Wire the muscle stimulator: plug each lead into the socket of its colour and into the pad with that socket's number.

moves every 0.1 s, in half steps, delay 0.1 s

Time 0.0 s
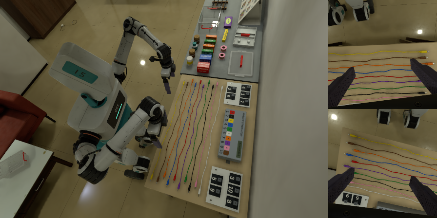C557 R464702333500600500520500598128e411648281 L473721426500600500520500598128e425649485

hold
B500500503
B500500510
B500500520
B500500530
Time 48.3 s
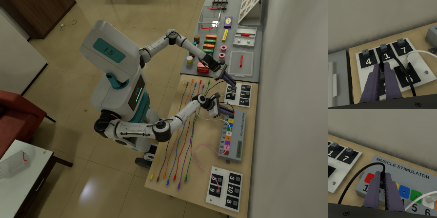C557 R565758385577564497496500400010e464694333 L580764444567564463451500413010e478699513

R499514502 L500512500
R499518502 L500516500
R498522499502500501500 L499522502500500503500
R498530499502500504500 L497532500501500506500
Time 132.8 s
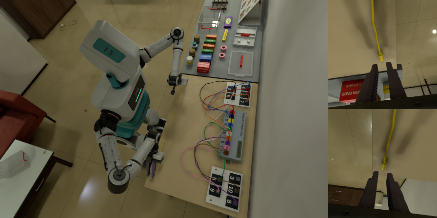C557 R433770296479576439595500468019e421683276 L491770472521576561405501532019e488686498

R500528503 L498530499499498502500
R500528500 L500526500
R500522500 L500520500
R500516500 L501516498
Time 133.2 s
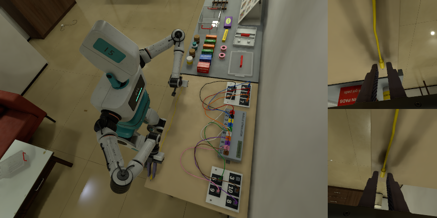C557 R433776296480577439595500469019e423686277 L491776472519577561405500530019e489689496

hold
hold
R500502500503500500480 L500504500500500500481
hold
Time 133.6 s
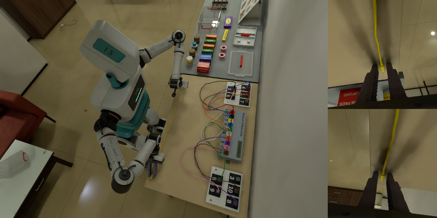C557 R433777296480577439595500469019e424687277 L491777472519577561405500530019e490690496

hold
hold
hold
hold
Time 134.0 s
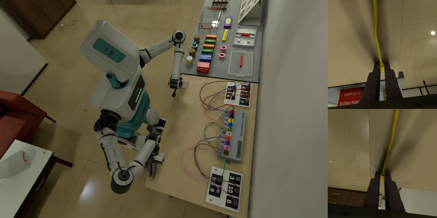C557 R433777296480577440595500469010e423687277 L491777472520576561405500530010e490690495

R502500501501502498500 L500500500497500500500
R508484503507508490500 L503486495485492497500
R517464504513516478500 L509466487474484492500
R531450505517520473500 L515450472471482489500
R547446506516520474500 L523444457471482489500
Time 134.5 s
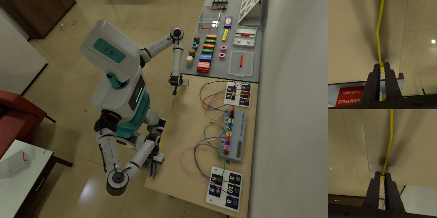C557 R435774297483582445593494463010e416685274 L492774470519582554403506524010e486688502

R570446505516520474500e465474495 L533442443472480490500e486466510
R587446505516520474500e481476499 L541442431472480490500
R597452502517520473500e493482503 L544446423471482489500
R598460500517520473500e500488503 L546454420469482488500
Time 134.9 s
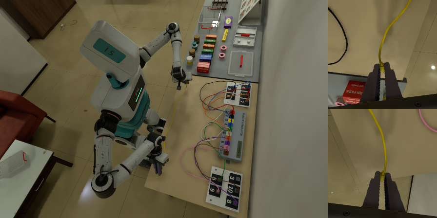C557 R449762298493590458583482447010e407680272 L499761458519590538402517508010e483681505

R599466499517518473500e504488505 L549458420471480489500
R600470497515518472500e511494505 L550462418471480489500
R601474495515520472500e514498505 L550466418469482488500
R601476495517520473500e518500505 L551468421469482488500
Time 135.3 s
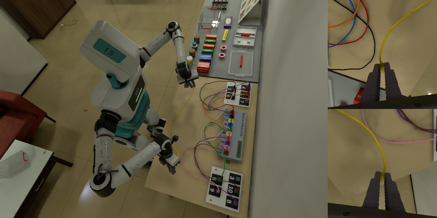C557 R474753298508595471568474431010e410677273 L511751438522596518404525486010e485676499

R601476495517520473500e518500505 L552470422471482489500
R599478494515520472500e520500507 L554472420471482489500
R598482493515520472500e521502508 L554476420469482488500
R599482494515518472500e526506508 L555476421469482488500
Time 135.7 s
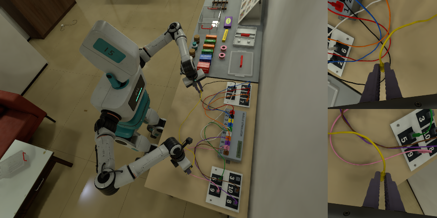C557 R493749297521596480553472420010e413677275 L521745423527596503409527469010e487676495

R599484494517518473500e526508508 L559478424469480488500
R599486491518520471500e526508508 L559480424469480488500
R597486490516520470500 L559482427469482488500
R597486490515520472500 L561482428470482486500
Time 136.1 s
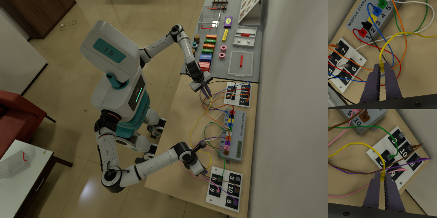C557 R518744295540591488532474409010e421678277 L535740404537591484418524448010e491677487

R597488490517520473500 L564486430469480488500
R598490489517520473500 L566488431469482488500
R597492487515520472500 L567490432469482488500
R597494487515520472500 L570492435469480488500
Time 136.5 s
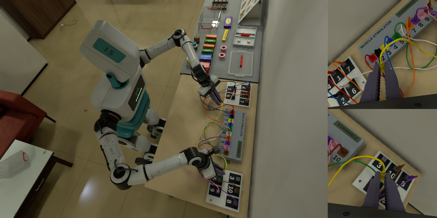C557 R539741293556583492513482402010e429682281 L549737389548583471429517432010e494681479

R596502485515520472500 L573500441472480488500
R589514484515520472500e539528525 L571514447472482488500
R560548488515520472500e519534511 L550546464470480486500
R526576494514520473500 L522574483472482488500e505560503
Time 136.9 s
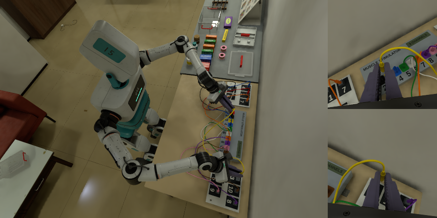C557 R559743289571570492495493400010e437689286 L564738376559571462441506420010e497689472

R500582503510512482500 L495578497481490492500e501552516
R484568508e496516495 L483566503e499536512
R481550506e490524490 L483550507
R485534504 L487536505
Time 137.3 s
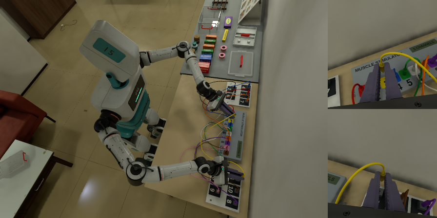C557 R559757290577563490487500401010e436693285 L564752376565564458446500416010e497696474

R490518503 L493518503
L496506502
R500500500
hold
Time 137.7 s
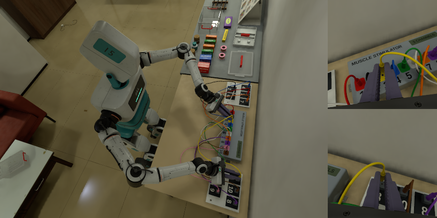C557 R557762290577564490487500401010e435697284 L562757376565564459446500416010e497699475

hold
R500502500
R500506497 L502506504
R499512494 L504512505
R499514494 L502514504
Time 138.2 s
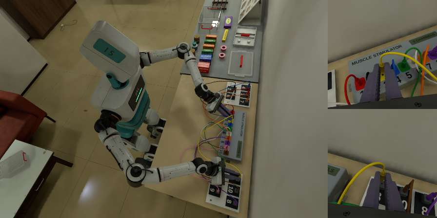C557 R557762290577564490487500401010e435697284 L562757377565564459446500416010e497699475

R500512497 L502512501
R500512500 L500512500
R499516502 L500516500
R497522500 L499522502500500503500
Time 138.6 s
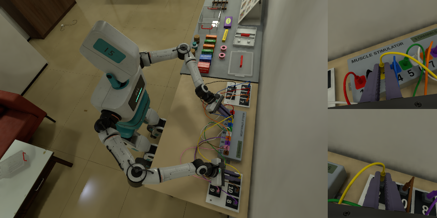C557 R557765289576564490487500401010e435699284 L562760377565564459446500416010e497701475

R496532499501500506500 L498530503504498505500
R493546500500500510500 L498540503505498506500
R488554499501500513500 L497548505506500509500
R488560499 L495550507
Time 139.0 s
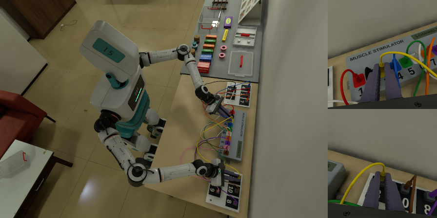C557 R557767289577563490488500401010e436700284 L562763377565564459447500415010e497703474

R488558499502500514500 L495550507508500510500
R488556499 L495552507
hold
hold
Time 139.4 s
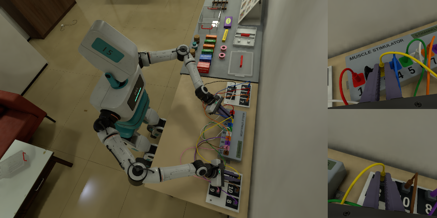C557 R557768289576564491488500401010e436701285 L562763377565564458446500416010e497703474

R493540500500502510500 L498536503506498509500
R496522499501502506500 L499520502504498505500e500494500
R498510499502500504500 L500508500502500501500e501492498
R500498500502500501500 L500498500
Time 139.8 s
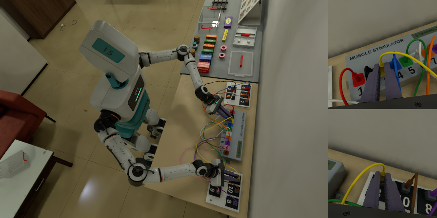C557 R557768289576564490487500401010e436701284 L562763377565564459446500416010e497703475

R500496500 L500496500500500500500
R500496500500500500500
hold
hold
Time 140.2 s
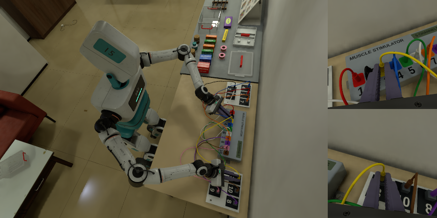C557 R557768289576564491487501401010e435701284 L562763377565564459446500416010e497702475

R500496500500500500510 L500496500500500500510
R500498500500500500509 L500496500500500500509
L500498500
hold
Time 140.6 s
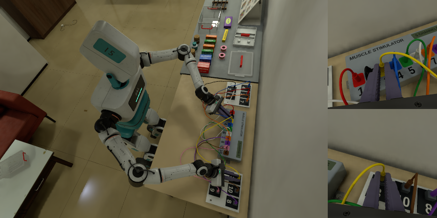C557 R557768289576565491487500401010e436700284 L562763377565564459446500416021e497702475

hold
hold
R494500501 L496498502
R483492503 L487490508
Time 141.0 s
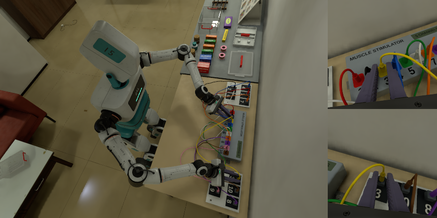C557 R557768290576564491487501401019e435700284 L562762377565564459446500416019e497702475

R472476505 L475478514
R462464505e467474474 L466466517
R451450510 L455454519
R441436515 L445442522e493466534
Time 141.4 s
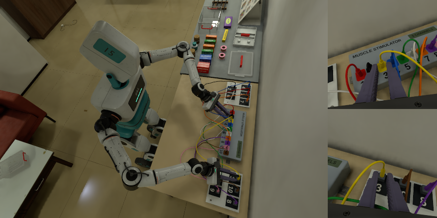C557 R549760291576564490487500401019e428696279 L555755381565564459446500416019e495699481

R436424518e469478481 L439434523e491460533
R436422521e441470473 L437432520e488462531
R436422521e442468479 L439434518e490466525
R438420522e445470484 L438430515e491464520
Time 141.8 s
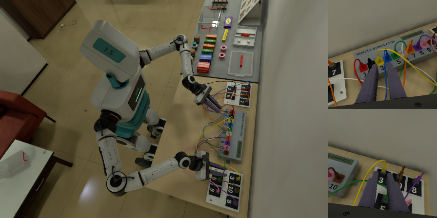C557 R536745295576564490487500401019e418691274 L543742385565564459446500416019e494692487

R439418523e450474487 L438428515e488456516
R442418523e454478489 L439430513
R449426520e461482492 L444436510
R459440517e469482495 L454448507
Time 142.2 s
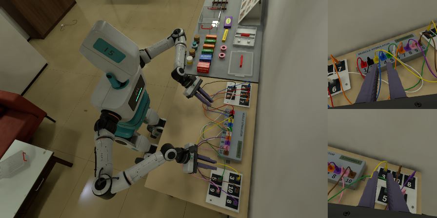C557 R523727299577564490487501401019e407685271 L530727388565564459446500416019e491684491

R475462512 L469466505
R491484506
L500498500
hold
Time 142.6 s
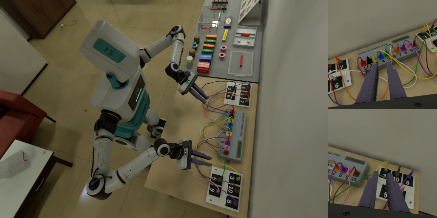C557 R519721301576564491487501401019e402682270 L524721389565564459446500416019e490679491

hold
hold
hold
hold
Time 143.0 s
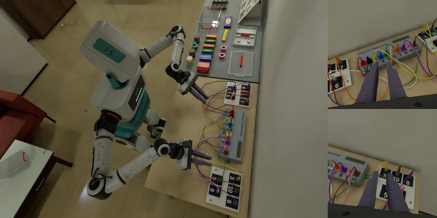C557 R519721301576564491487501401019e403682270 L524721389565564459446500416019e490679491

hold
hold
hold
hold
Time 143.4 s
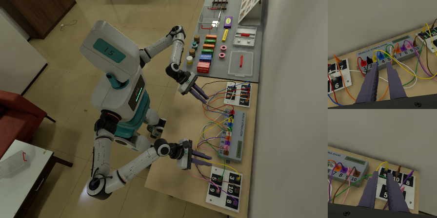C557 R519721301576564491487501401019e403682270 L524721389565564459446500416019e490679491

done
